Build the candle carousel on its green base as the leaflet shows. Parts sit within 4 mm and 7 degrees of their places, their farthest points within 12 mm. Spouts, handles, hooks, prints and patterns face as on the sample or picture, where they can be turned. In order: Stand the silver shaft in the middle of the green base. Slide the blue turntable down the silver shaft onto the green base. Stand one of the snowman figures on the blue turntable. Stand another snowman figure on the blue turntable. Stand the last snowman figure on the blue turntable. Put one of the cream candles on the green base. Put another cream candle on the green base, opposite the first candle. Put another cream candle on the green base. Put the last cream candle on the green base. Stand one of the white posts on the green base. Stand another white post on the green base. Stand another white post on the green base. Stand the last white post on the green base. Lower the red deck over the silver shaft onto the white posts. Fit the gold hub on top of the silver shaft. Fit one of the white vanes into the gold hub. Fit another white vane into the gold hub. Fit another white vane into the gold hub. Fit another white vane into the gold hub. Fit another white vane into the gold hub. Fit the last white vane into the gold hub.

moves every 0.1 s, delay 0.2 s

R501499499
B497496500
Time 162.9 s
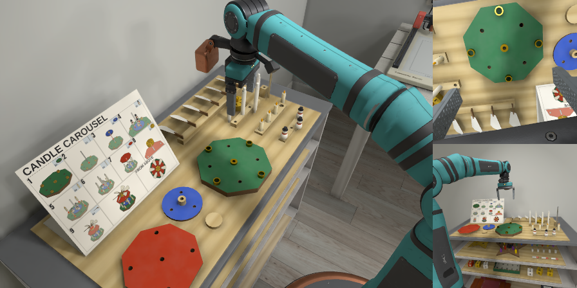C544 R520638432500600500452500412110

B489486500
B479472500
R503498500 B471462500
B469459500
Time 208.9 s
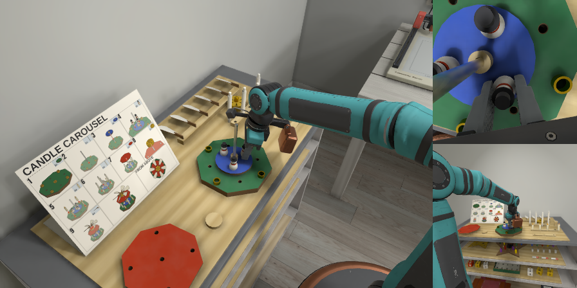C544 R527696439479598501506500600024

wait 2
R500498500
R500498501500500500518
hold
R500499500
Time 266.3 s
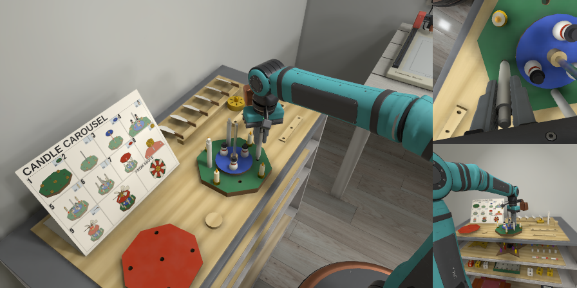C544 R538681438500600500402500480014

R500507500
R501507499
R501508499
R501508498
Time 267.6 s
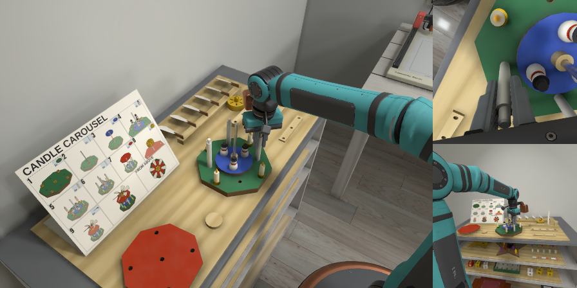C544 R538686439500600500402500480014

R500497498
hold
R501497498
hold
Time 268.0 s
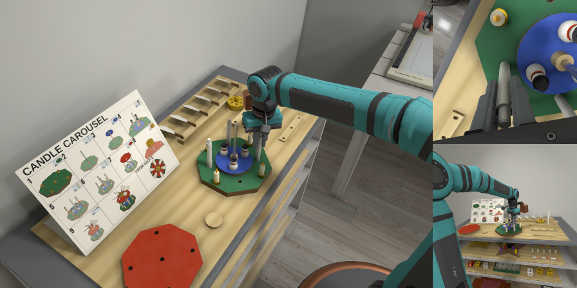C544 R538686439501600500402501480014

hold
R500499499500500500500
hold
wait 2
R501499499500500500524
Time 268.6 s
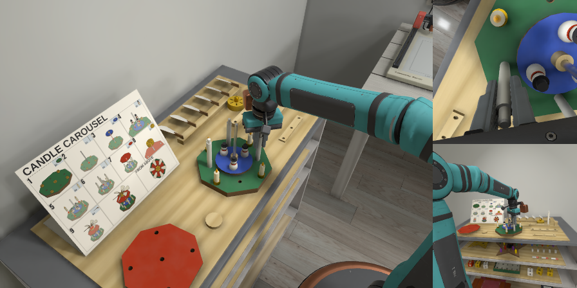C544 R538686439500600501402500480014

hold
hold
hold
R500496499
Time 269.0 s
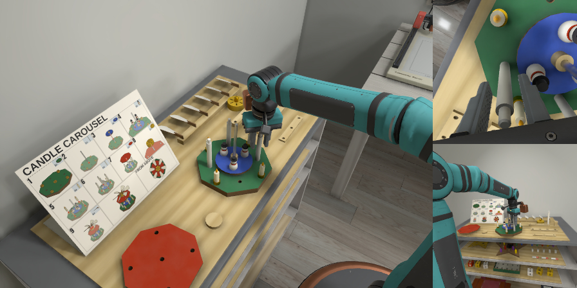C544 R538686439501600500402501480038

R500487499
R500475499
R501461499
R501454500
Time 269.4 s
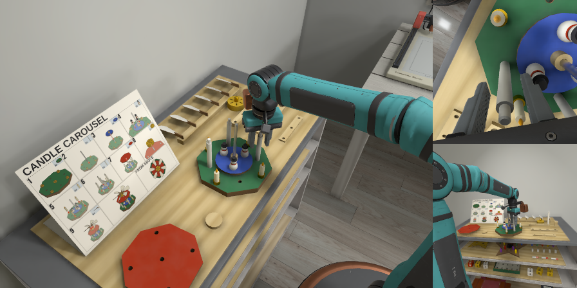C544 R538684439501600500402501480038

R501456506
R502464517500499500500
R503475538499497500500
R505483558499495500500
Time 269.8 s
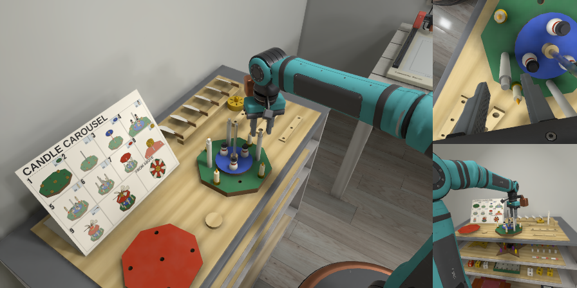C544 R538671439500600501402501480038

R506489574500493500500
R507492582500492500500
R508494585500492500500
R507495586500492500500
